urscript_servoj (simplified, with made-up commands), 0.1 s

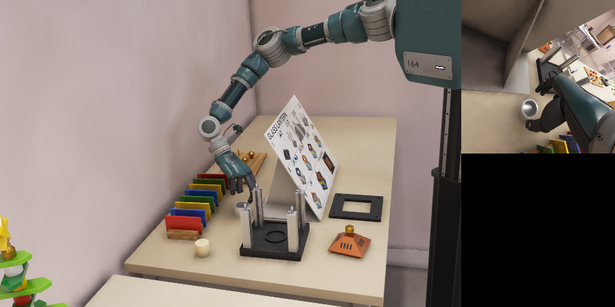R joints 64 63 -105 67 137 -64 -123, 420 -371 64, 0 1 -100, -21 98 1, 66, tips 15 6 125, 24 87 125, 7 87 125, -10 40 66, -22 39 60. Torso joints 865. Base. Camera 1084 771 714, -45 -81 -36, -85 51 -9
servoj([1.1120, 1.1073, -1.8396, 1.1607, 2.3892, -1.1116, -2.1501])
rq_move(79)
set_thumb([0.015, 0.006, 0.125])
set_index([0.024, 0.087, 0.125])
set_middle([0.007, 0.087, 0.125])
set_ring([-0.010, 0.040, 0.066])
set_little([-0.022, 0.039, 0.060])
set_torso([0.865])
set_base([0.000, 0.000, 0.0000])

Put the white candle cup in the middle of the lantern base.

servoj([1.0404, 1.0571, -1.8173, 1.0844, 2.4102, -1.0805, -2.1969])
rq_move(80)
set_ring([-0.010, 0.040, 0.065])
